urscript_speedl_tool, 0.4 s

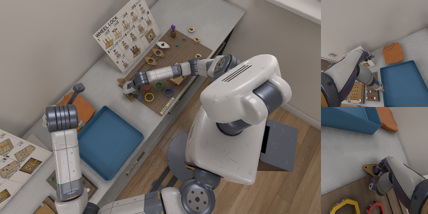R -214 1035 458, 9 99 13, -99 10 -5, 7, tips 18 31 107, 18 63 108, 7 43 74, -10 41 66, -21 39 60. L -371 637 180, 0 100 0, 94 0 -35, 96, tips 15 12 123, 21 -106 124, 4 -106 125, -13 -107 122, -28 -104 102. Base. Camera 1880, -3 94 33, 100 3 0

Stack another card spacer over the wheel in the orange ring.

speedl(in_tool([-0.001, 0.001, 0.003, 0.00, 0.00, 0.00]), a=5) # right
rq_move(236) # right
set_thumb([0.000, 0.000, 0.000]) # right
set_index([0.000, 0.000, 0.000]) # right
set_middle([0.000, 0.000, 0.000]) # right
set_ring([0.000, 0.000, 0.000]) # right
set_little([0.000, 0.000, 0.000]) # right
speedl(in_tool([0.000, 0.000, 0.000, 0.00, 0.00, 0.00]), a=5) # left
rq_move(0) # left
set_thumb([0.000, 0.000, 0.000]) # left
set_index([0.000, 0.000, 0.000]) # left
set_middle([0.000, 0.000, 0.000]) # left
set_ring([0.000, 0.000, 0.000]) # left
set_little([0.000, 0.000, 0.000]) # left
set_base([0.000, 0.000, 0.000])
